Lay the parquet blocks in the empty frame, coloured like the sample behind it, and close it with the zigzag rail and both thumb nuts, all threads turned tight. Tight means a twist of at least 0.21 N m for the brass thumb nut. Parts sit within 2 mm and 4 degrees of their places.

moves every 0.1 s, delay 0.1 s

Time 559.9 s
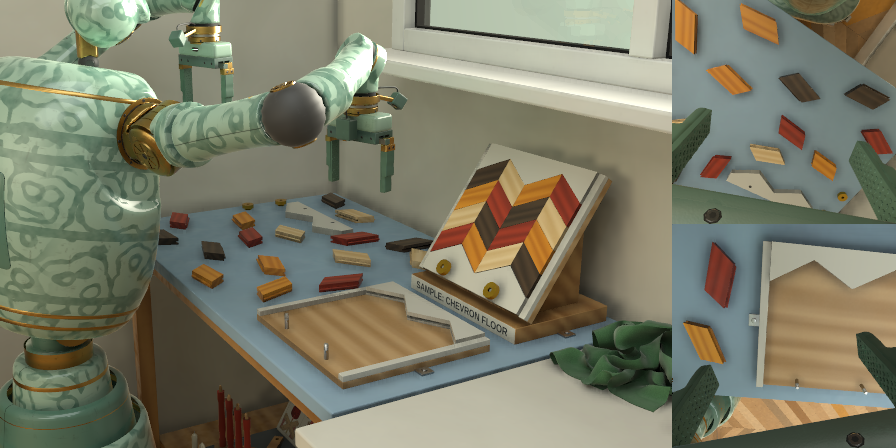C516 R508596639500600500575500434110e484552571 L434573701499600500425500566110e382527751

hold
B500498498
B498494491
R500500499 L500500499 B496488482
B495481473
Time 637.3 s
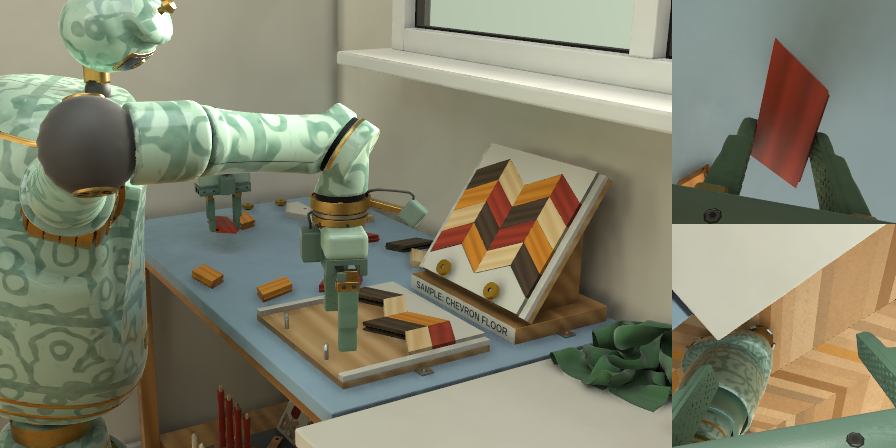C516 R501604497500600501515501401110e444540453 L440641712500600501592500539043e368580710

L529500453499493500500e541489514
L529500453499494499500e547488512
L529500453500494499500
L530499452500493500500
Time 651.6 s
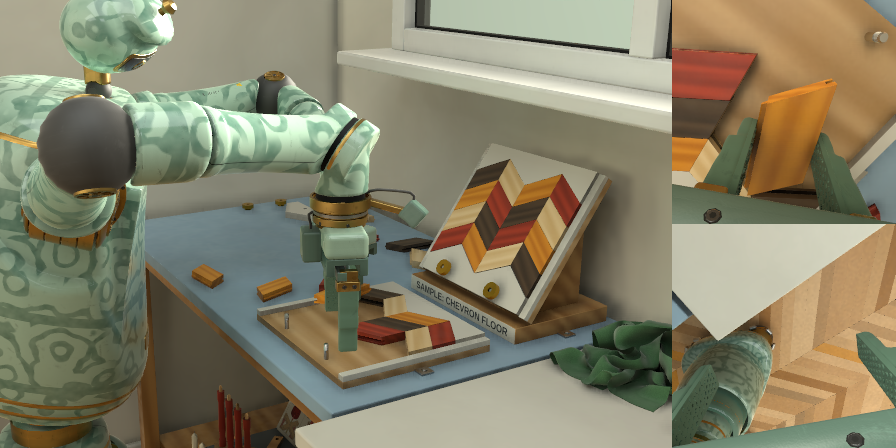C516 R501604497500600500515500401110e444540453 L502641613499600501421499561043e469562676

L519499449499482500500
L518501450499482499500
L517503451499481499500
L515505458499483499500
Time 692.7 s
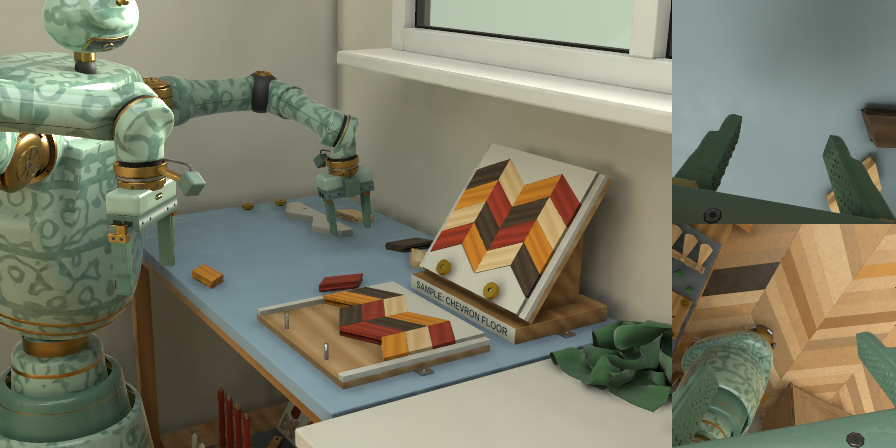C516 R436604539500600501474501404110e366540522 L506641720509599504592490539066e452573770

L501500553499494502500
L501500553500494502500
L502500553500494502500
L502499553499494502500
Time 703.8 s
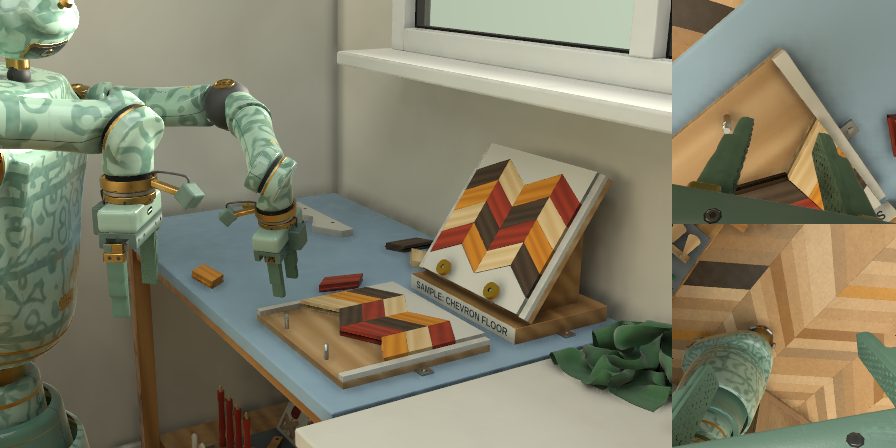C516 R436604521500600501492501400110e370540492 L476637619508597525532474591048e448565672

hold
hold
hold
hold
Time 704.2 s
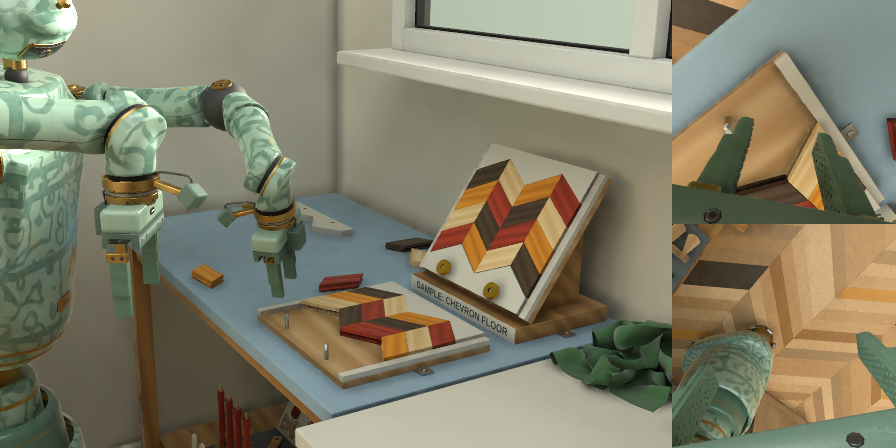C516 R437604521500600501493501400110e371540490 L476638619508597525532474591048e447565671

hold
hold
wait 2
L495500508499515500518
L490502515498530501500
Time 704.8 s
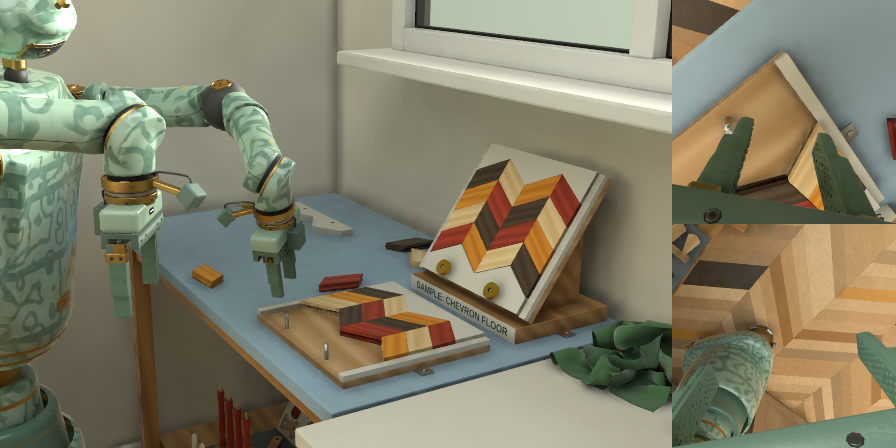C516 R436604521500600501493501400110e371540490 L476638619508597525532474591048e447565671

L489502518498534501500
L489502518499534501500
L488502518499534502500
L487502517499534502500
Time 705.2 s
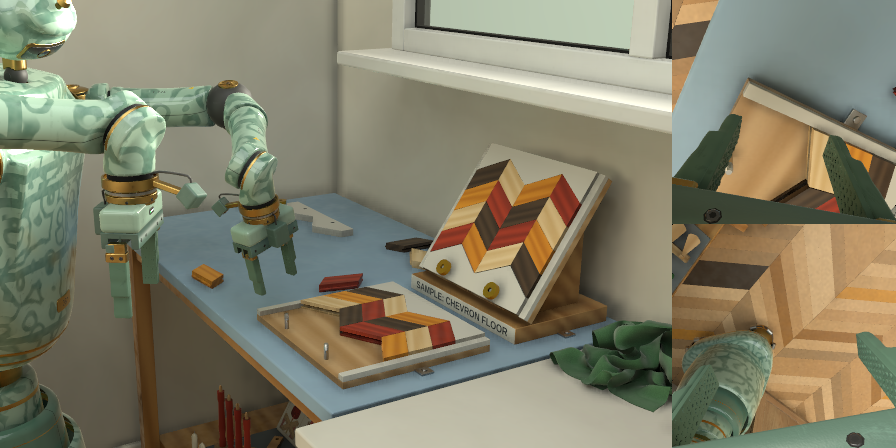C516 R436604521500600501493501400110e371540490 L471639627517597515576477561066e447569690

L487502518499534502500
L487502518500534502500
L487502517500535503500
L487503517500535503500
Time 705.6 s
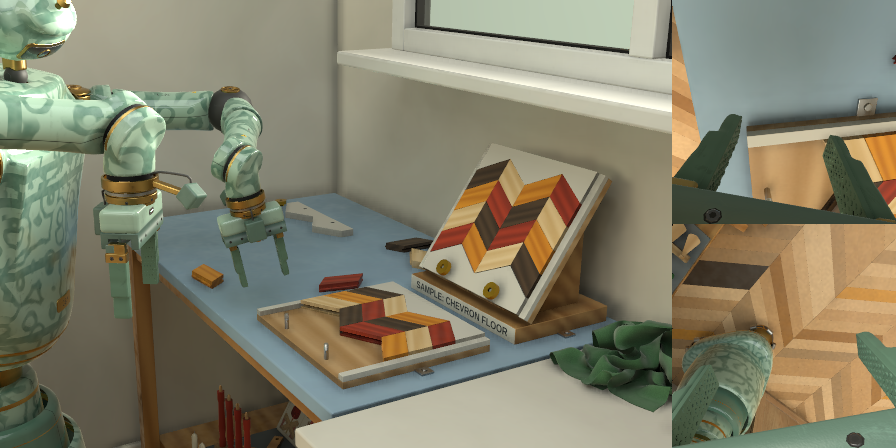C516 R436604521500600501493501400110e371540490 L466639634519598505596480521066e445573702

L486503518501534502500
L486502518501534502500
L486502518501535503500
L486502518502535503500
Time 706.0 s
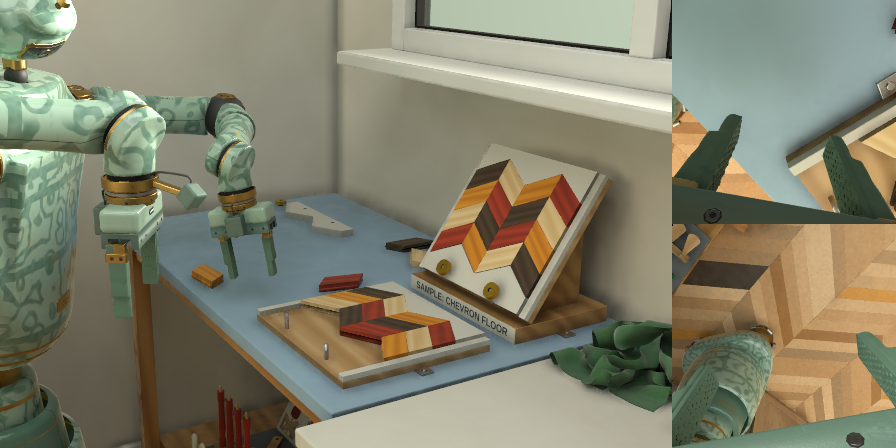C516 R436604521500600501493501400110e371540490 L459640641515599496594484469066e440579715

L485501518502534502500
L485501519502534502500
L486500519503535502500
L486500519503535501500
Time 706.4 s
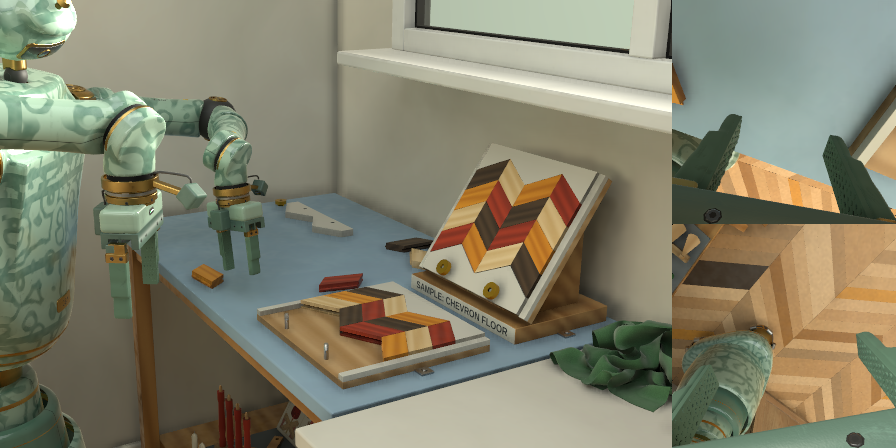C516 R436604521500600501493501400110e371540490 L453641649508599491566488426066e434582725

L485500519503535501500
L485500520503535501500
L486500520503535501500
L486501520503534500500
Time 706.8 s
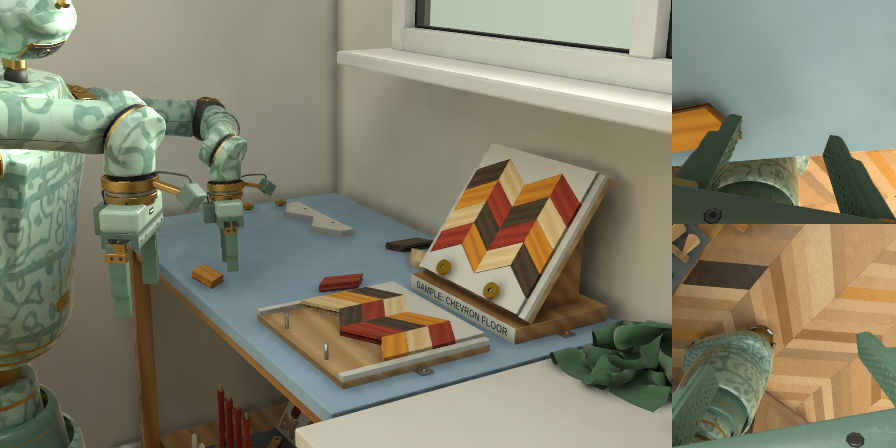C516 R436604521500600501493501400110e371540490 L447641658502600493518492402066e428583732

L487503519503534500500
L487504520503535500500
L486505519503535499500
L488505519503534499500
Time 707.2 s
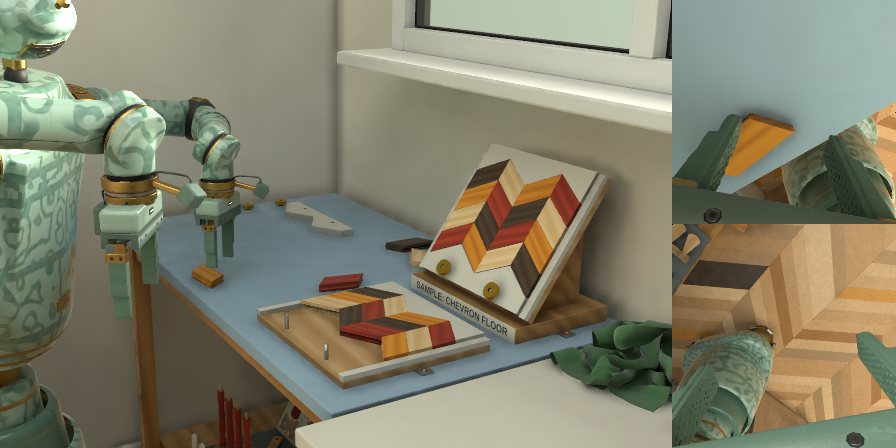C516 R436604521500600501493501400110e371540490 L441642666499600496466496406066e422584738

L490505516503531499500
L492504512502527499500
L495502506501516499500
L498500502
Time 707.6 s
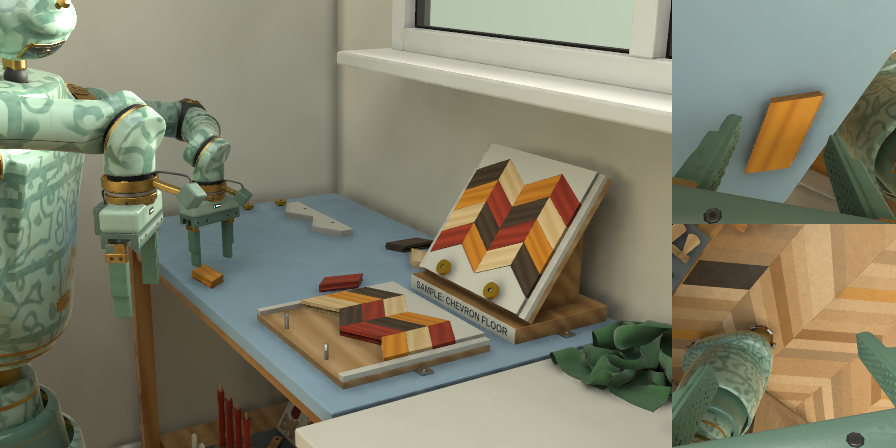C516 R436604521500600501493501400110e371540490 L436644674500600500425500434066e415585743

hold
hold
L496511502500502500500
L492522504500504500500
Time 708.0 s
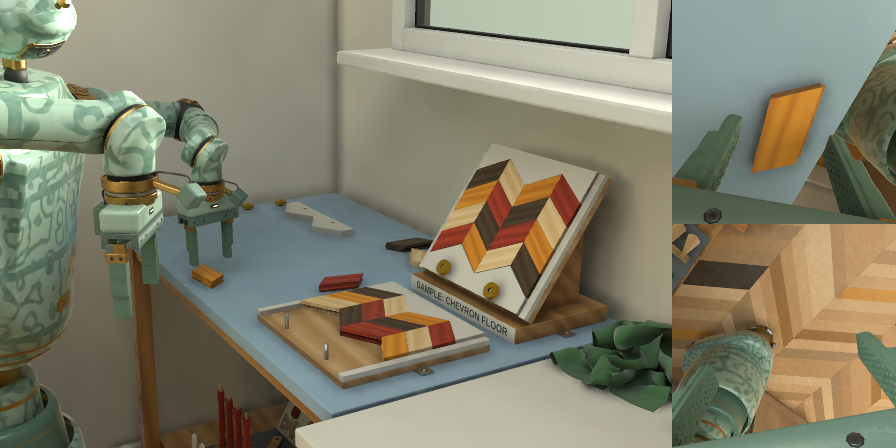C516 R436604521500600501493501400110e371540490 L435645674501600500423500436066e415585743

L493521504500503500500
L496516502
L499509501
L500504501
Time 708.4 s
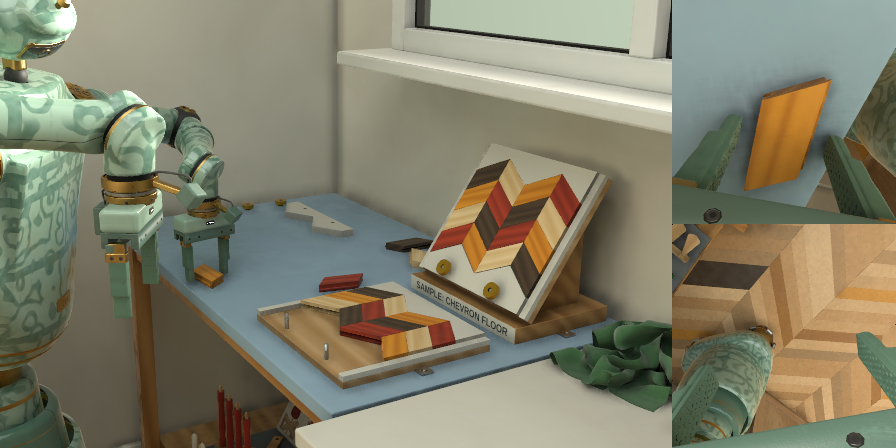C516 R436604521500600501493501400110e371540490 L433654675500600500421500439066e413590744

hold
L499500500
L499499499500500500464
hold
